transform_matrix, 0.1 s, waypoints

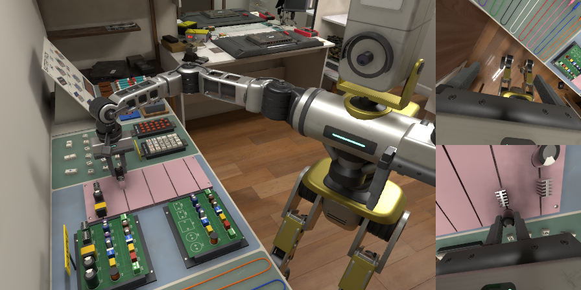R 389 -551 32, 0 0 -100, 91 -42 0, 23. L 361 180 327, 0 0 -100, 0 -100 0, 110. Base. Camera 742 162 639, -62 -54 -57, -66 75 0
right matrix: 0.423 0.906 -0.005 0.389 0.906 -0.423 0.001 -0.551 -0.001 -0.005 -1.000 0.032; gripper: 0.023
left matrix: 1.000 0.001 -0.001 0.361 0.001 -1.000 -0.003 0.180 -0.001 0.003 -1.000 0.327; gripper: 0.110
base: 0.000 0.000 0.000

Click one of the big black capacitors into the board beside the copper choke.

right matrix: 0.434 0.901 -0.003 0.391 0.901 -0.434 -0.003 -0.527 -0.004 -0.001 -1.000 0.079; gripper: 0.000
left matrix: 1.000 0.001 -0.001 0.361 0.001 -1.000 -0.003 0.181 -0.001 0.003 -1.000 0.326
base: 0.001 0.000 0.000
